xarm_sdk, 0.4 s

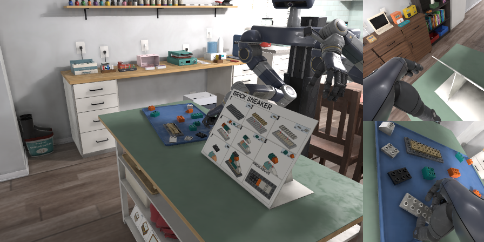R 420 -126 12, 0 0 -100, 54 -84 0, 21, tips 16 22 106, 17 73 107, 6 43 74, -10 40 66, -21 39 59. L 441 369 316, 33 -17 -93, -56 -83 -5, 96, tips 15 12 123, 21 -106 124, 4 -106 125, -13 -107 122, -28 -104 102. Base. Camera 1365 814 569, -58 -73 -36, -78 62 -1
right.set_servo_cartesian([420.3, -126.3, 12.4, -179.9, 0.3, 32.6])
right.set_gripper_position(184)
right.move_thumb(16.3, 22.3, 106.1)
right.move_index(16.5, 72.8, 107.5)
right.move_middle(6.2, 43.4, 74.3)
right.move_ring(-10.3, 40.3, 66.0)
right.move_little(-21.3, 38.9, 59.4)
left.set_servo_cartesian([440.6, 368.5, 315.6, -177.2, -22.0, -34.8])
left.set_gripper_position(850)
left.move_thumb(15.0, 12.0, 123.1)
left.move_index(21.1, -105.6, 124.2)
left.move_middle(4.0, -106.2, 125.3)
left.move_ring(-12.6, -106.9, 121.5)
left.move_little(-28.2, -104.4, 102.2)
base.move(0.0, 0.0, 0.0)

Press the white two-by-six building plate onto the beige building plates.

right.set_servo_cartesian([419.8, -126.8, 4.0, -180.0, 0.3, 32.6])
right.set_gripper_position(198)
right.move_thumb(16.0, 20.5, 106.7)
right.move_index(16.2, 73.4, 107.3)
right.move_middle(6.1, 43.5, 74.4)
right.move_ring(-10.4, 40.5, 66.1)
right.move_little(-21.0, 39.1, 59.2)
left.set_servo_cartesian([440.6, 368.6, 315.4, -177.2, -22.0, -34.8])
base.move(0.1, 0.1, 0.0)
